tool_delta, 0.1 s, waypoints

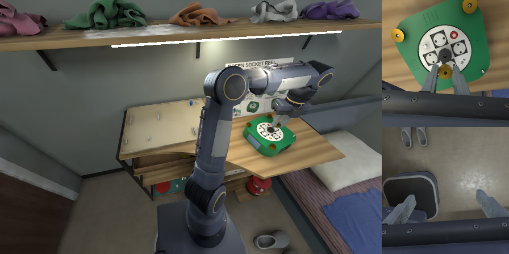R 420 467 -350, 0 100 0, 20 0 -98, 110. L 387 405 395, 0 100 0, 100 0 1, 24. Base. Head 78 47. Camera 1309, 0 73 68, 100 0 0

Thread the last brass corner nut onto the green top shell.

R500500500 L489585490499500472476 B500500499 E496500
